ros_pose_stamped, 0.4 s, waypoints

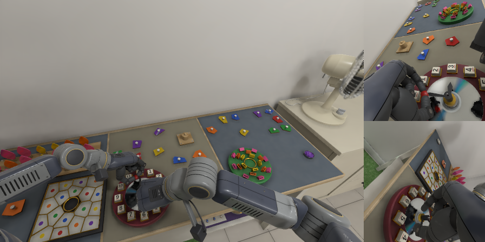R 328 131 884, 36 16 -92, -40 92 0, 14, tips 15 26 124, 16 67 125, 6 43 74, -10 40 66, -21 39 59. L 414 219 851, -11 -26 -96, -82 57 -6, 2, tips 18 -34 106, 18 -57 108, 6 -45 63, -10 -43 56, -22 -42 51. Base. Camera 116 13 1415, 74 10 -67, 14 -99 0
right_pose: {position: {x: 0.3278, y: 0.1308, z: 0.8841}, orientation: {x: -0.200, y: 0.960, z: 0.042, w: 0.194}}
right_gripper: {position: 0.0141}
right_thumb: {thumb_x: 0.0149, thumb_y: 0.0260, thumb_z: 0.1243}
right_index: {index_x: 0.0155, index_y: 0.0670, index_z: 0.1252}
right_middle: {middle_x: 0.0062, middle_y: 0.0433, middle_z: 0.0740}
right_ring: {ring_x: -0.0099, ring_y: 0.0400, ring_z: 0.0658}
right_little: {little_x: -0.0210, little_y: 0.0390, little_z: 0.0593}
left_pose: {position: {x: 0.4140, y: 0.2191, z: 0.8505}, orientation: {x: 0.455, y: -0.879, z: 0.090, w: 0.107}}
left_gripper: {position: 0.0021}
left_thumb: {thumb_x: 0.0178, thumb_y: -0.0338, thumb_z: 0.1061}
left_index: {index_x: 0.0184, index_y: -0.0573, index_z: 0.1080}
left_middle: {middle_x: 0.0061, middle_y: -0.0445, middle_z: 0.0630}
left_ring: {ring_x: -0.0100, ring_y: -0.0428, ring_z: 0.0560}
left_little: {little_x: -0.0219, little_y: -0.0418, little_z: 0.0510}
base: {forward: 0.0000, left: 0.0000, turn_left: 0.000}

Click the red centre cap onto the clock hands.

right_pose: {position: {x: 0.3277, y: 0.1309, z: 0.8841}, orientation: {x: -0.200, y: 0.960, z: 0.041, w: 0.194}}
right_gripper: {position: 0.0139}
right_thumb: {thumb_x: 0.0151, thumb_y: 0.0263, thumb_z: 0.1243}
right_index: {index_x: 0.0154, index_y: 0.0667, index_z: 0.1251}
right_middle: {middle_x: 0.0060, middle_y: 0.0434, middle_z: 0.0743}
right_ring: {ring_x: -0.0100, ring_y: 0.0404, ring_z: 0.0654}
right_little: {little_x: -0.0213, little_y: 0.0389, little_z: 0.0587}
left_pose: {position: {x: 0.3810, y: 0.1941, z: 0.8519}, orientation: {x: 0.332, y: -0.933, z: 0.078, w: 0.119}}
left_gripper: {position: 0.0000}
left_thumb: {thumb_x: 0.0178, thumb_y: -0.0378, thumb_z: 0.1041}
left_index: {index_x: 0.0194, index_y: -0.0513, index_z: 0.1050}
left_middle: {middle_x: 0.0060, middle_y: -0.0445, middle_z: 0.0629}
left_ring: {ring_x: -0.0101, ring_y: -0.0426, ring_z: 0.0567}
left_little: {little_x: -0.0216, little_y: -0.0418, little_z: 0.0510}
base: {forward: -0.0001, left: 0.0001, turn_left: 0.000}
